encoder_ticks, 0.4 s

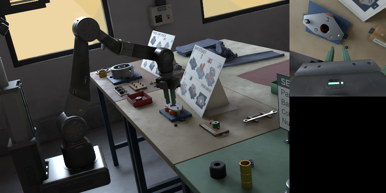R joints -9 28 85 0 67 -25, 536 14 102, 0 0 -100, 57 -82 0, 24. Torso joints 411. Base. Camera 116 -1507 697, 18 93 -33, 95 -25 -17
1940,2370,3014,2049,2808,1763,24,411,0,0,2048

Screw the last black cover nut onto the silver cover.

1991,2372,3039,2049,2779,1176,24,411,0,0,2048
